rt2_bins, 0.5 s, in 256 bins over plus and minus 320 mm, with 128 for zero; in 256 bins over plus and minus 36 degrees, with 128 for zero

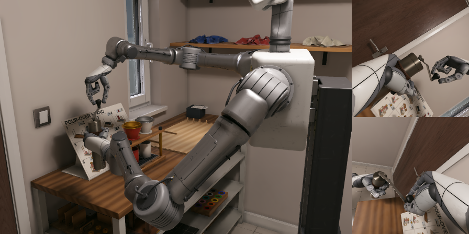R 746 -69 1256, -9 1 -100, 76 64 -6, 12, tips 16 32 134, 17 72 135, 7 49 67, -11 47 60. L 715 -1 1163, 34 -93 17, -93 -36 -10, 0, tips 18 -41 121, 22 -46 100, 6 -33 91, -9 -28 80. Base. Camera 35 1105 1564, 30 -91 -27, -95 -31 -1

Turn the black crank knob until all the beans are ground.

0 128 128 129 128 128 128 208 128 127 128 128 129 128 128 128 132 128 127 132 128 128 128 128 128 128 255 128 128 128 128 128 128 128 128 128 128 128 128 128 128 128
